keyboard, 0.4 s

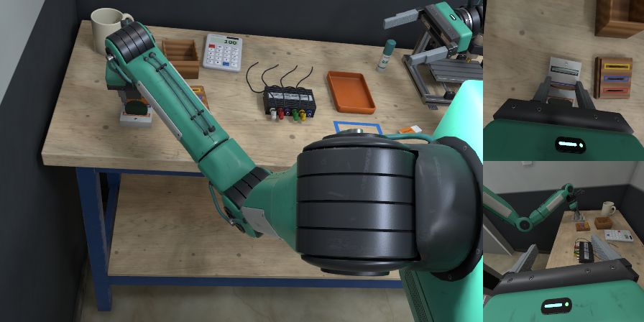R 406 495 867, -93 29 -24, -27 -8 96, 110. L -135 713 855, -1 91 41, 100 -2 7, 49. Camera 752, 10 72 69, 99 -14 0

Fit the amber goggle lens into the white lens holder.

L> a1 z21
